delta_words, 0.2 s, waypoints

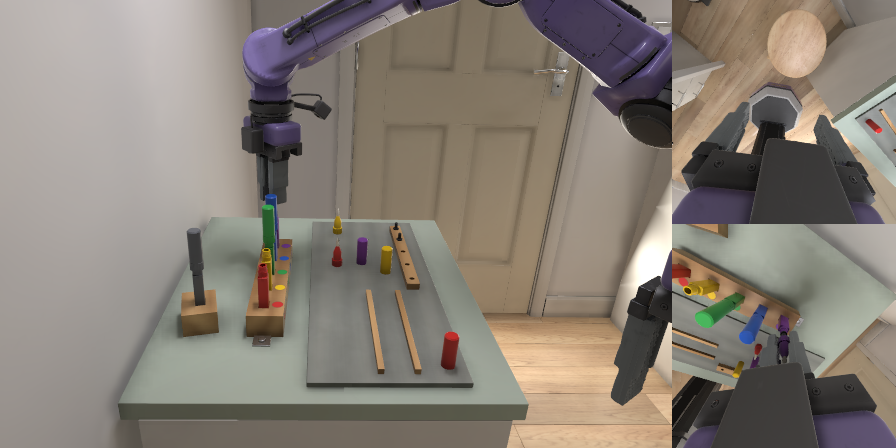R -95 294 786, 0 100 0, -64 0 77, 17. L 257 256 259, 0 100 0, -58 0 82, 94. Camera 421, 1 40 92, 100 -3 0

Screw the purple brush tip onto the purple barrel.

R right 2 down 5 tipleft 3 close 17 L right 0
